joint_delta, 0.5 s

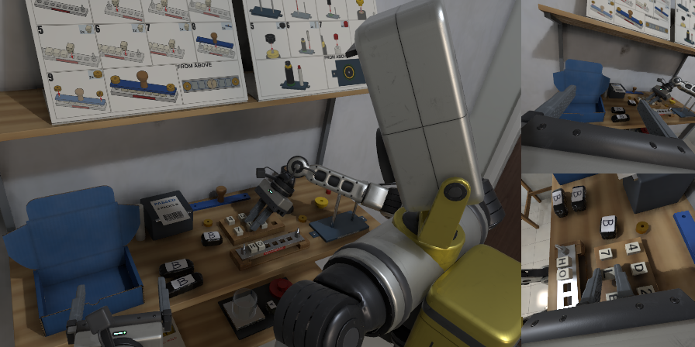R joints 44 31 -43 80 -101 72 -51, 529 -108 47, 14 63 -77, 98 -21 0, 23. L joints -21 17 62 135 102 -70 137, 326 359 262, 89 -44 -7, -45 -89 -4, 110. Torso joints 382. Base. Camera -123 526 774, 60 -60 -52, -66 -75 9

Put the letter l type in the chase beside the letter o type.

R463573511691497515626477 B500500500
